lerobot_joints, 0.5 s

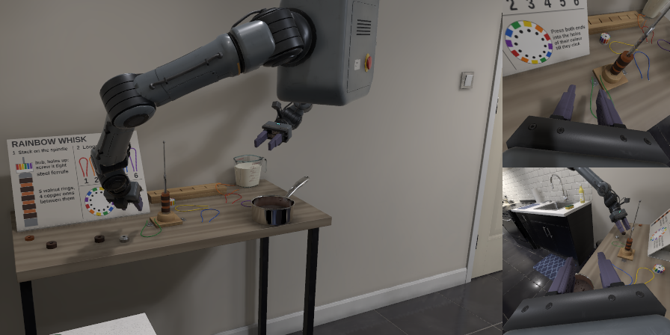R joints 53 88 -103 115 -10 47 -152, 288 -250 246, 7 96 -29, 100 -5 7, 43. L joints 63 39 -106 75 -14 15 -122, 558 123 94, 26 -68 -68, -93 -36 1, 40. Torso joints 562. Base. Camera -413 1264 617, 43 -86 -26, -89 -45 2
{"right_j1.pos": 53.2, "right_j2.pos": 87.9, "right_j3.pos": -103.2, "right_j4.pos": 114.9, "right_j5.pos": -10.4, "right_j6.pos": 47.1, "right_j7.pos": -151.9, "right_grip.pos": 45, "left_j1.pos": 63.4, "left_j2.pos": 39.0, "left_j3.pos": -106.3, "left_j4.pos": 74.9, "left_j5.pos": -13.7, "left_j6.pos": 15.3, "left_j7.pos": -122.1, "left_grip.pos": 42, "t1.pos": 561.7, "forward.pos": 0.0, "left.pos": 0.0, "turn_left.pos": 0.0}

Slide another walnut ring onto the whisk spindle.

{"right_j1.pos": 53.2, "right_j2.pos": 87.9, "right_j3.pos": -103.2, "right_j4.pos": 114.9, "right_j5.pos": -10.5, "right_j6.pos": 47.1, "right_j7.pos": -151.9, "right_grip.pos": 45, "left_j1.pos": 57.3, "left_j2.pos": 40.0, "left_j3.pos": -102.1, "left_j4.pos": 63.5, "left_j5.pos": -8.1, "left_j6.pos": 15.5, "left_j7.pos": -116.7, "left_grip.pos": 50, "t1.pos": 561.7, "forward.pos": -0.1, "left.pos": 0.0, "turn_left.pos": 0.0}
